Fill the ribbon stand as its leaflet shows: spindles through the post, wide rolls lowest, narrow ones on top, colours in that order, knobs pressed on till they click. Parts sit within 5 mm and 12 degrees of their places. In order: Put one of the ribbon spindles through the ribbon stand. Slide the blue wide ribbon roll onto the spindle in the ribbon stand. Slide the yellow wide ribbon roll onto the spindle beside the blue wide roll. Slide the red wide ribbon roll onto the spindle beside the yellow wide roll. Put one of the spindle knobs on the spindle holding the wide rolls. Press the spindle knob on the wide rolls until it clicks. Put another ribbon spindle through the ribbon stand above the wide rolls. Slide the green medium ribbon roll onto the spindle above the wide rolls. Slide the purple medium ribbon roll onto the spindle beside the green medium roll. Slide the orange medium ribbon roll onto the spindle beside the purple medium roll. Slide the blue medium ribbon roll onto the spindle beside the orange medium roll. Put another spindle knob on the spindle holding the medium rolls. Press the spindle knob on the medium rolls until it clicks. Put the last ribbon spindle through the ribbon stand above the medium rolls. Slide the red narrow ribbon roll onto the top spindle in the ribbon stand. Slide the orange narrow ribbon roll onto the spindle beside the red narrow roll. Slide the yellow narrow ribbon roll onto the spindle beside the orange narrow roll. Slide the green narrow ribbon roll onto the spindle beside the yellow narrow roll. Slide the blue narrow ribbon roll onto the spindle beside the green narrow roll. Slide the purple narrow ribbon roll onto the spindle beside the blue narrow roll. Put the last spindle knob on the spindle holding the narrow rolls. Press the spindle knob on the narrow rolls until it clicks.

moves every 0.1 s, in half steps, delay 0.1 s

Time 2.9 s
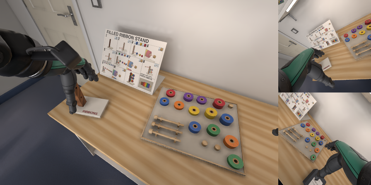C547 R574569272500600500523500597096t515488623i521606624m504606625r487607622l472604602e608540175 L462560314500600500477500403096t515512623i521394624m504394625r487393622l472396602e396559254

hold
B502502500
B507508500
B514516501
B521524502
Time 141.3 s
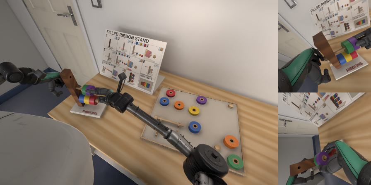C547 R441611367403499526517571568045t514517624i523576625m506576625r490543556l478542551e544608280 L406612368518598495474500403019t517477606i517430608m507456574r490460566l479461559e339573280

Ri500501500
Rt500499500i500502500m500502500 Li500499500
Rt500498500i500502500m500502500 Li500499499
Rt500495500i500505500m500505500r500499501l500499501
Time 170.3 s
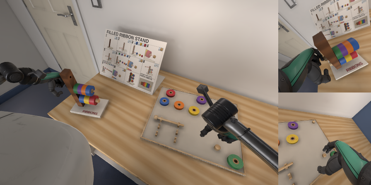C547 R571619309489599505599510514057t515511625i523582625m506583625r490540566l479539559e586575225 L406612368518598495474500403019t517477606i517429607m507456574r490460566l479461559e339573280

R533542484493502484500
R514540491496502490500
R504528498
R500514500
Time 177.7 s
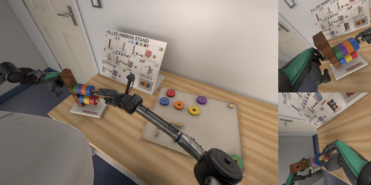C547 R449611365403497523514571569013t514533623i523561625m506561625r490543556l478541551e551607277 L406612368518598495474500403019t517477606i517429608m507456574r490460566l479461559e339573280

Li500500499
R500500500
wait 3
R498500500500500502500
R496500502500498502500
R494500502
R494498502
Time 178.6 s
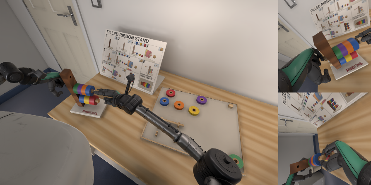C547 R448611365403496523513571569013t514533623i523561625m506561625r490543556l478541551e550607277 L406612368518598495474500403019t517477606i517429607m507456574r490460566l479461559e339573280

R492498502
R492498502e496494506
R492498502
R492498502
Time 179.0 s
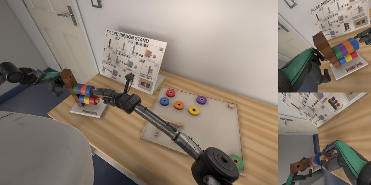C547 R447611365403496522513571569013t514533623i523561625m506561625r490543556l478541551e549606278 L406612368518598495474500403019t517477606i517429607m507456574r490460566l479461559e339573280

hold
hold
hold
Rt501513496i499492497m500493497
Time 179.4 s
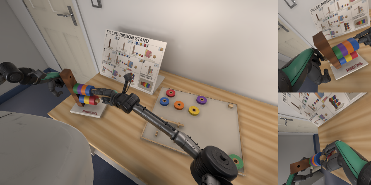C547 R446611366403496522513571569013t514533623i523561625m506561625r490543556l478541551e548606278 L406612368518598495474500403019t517477606i517429607m507456574r490460566l479461559e339573280

Rt500504499i500497499m500498499
Rt500499500i500501500m500501500
Ri499502500
Rt500499500i499502500m500502500 Li500500501
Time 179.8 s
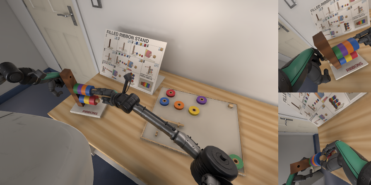C547 R446611366403496522513571569017t514531624i524563625m506562625r490543556l478541551e548606278 L406612368518598495474500403019t517477606i517429607m507456574r490460566l479461559e339573280

Rt500498500i500502500m500502500
Rt500494500i500505500m500507500r500499501l500499501
Rt501494500i500506500r500499502l501498503
Ri500504500r500498506l501498505
